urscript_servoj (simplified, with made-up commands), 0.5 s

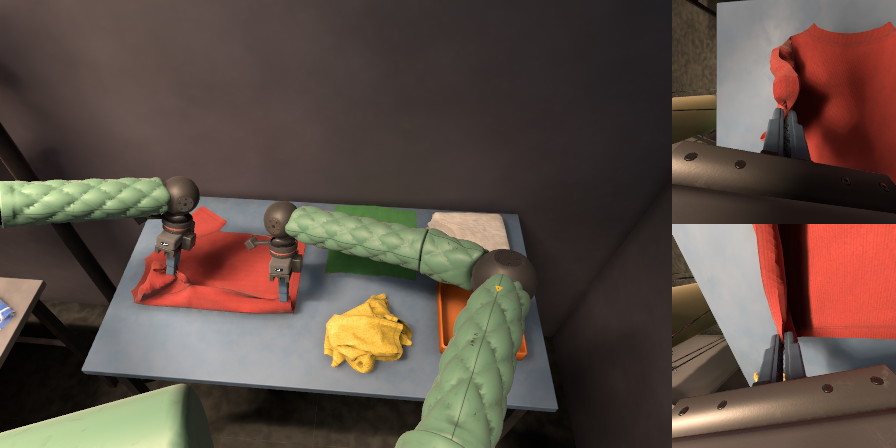R joints 77 26 -94 98 102 -90 -19, 655 12 64, -44 0 -90, 90 1 -44, 5. L joints 100 46 -119 105 102 -90 -42, 678 293 115, -38 22 -90, 91 -8 -41, 4. Torso joints 682. Base. Camera 57 -187 1097, 63 7 -77, 9 -100 -1
right: servoj([1.3494, 0.4610, -1.6484, 1.7115, 1.7732, -1.5676, -0.3347])
right: rq_move(244)
left: servoj([1.7452, 0.8099, -2.0775, 1.8387, 1.7838, -1.5781, -0.7406])
left: rq_move(246)
set_torso([0.682])
set_base([0.000, 0.000, 0.0000])

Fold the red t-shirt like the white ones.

right: servoj([1.3215, 0.4213, -1.6363, 1.5746, 1.8780, -1.6426, -0.4236])
right: rq_move(241)
left: servoj([1.6729, 0.6890, -2.0790, 1.6148, 1.8349, -1.6782, -1.0439])
left: rq_move(243)
set_base([0.000, 0.000, -0.0001])
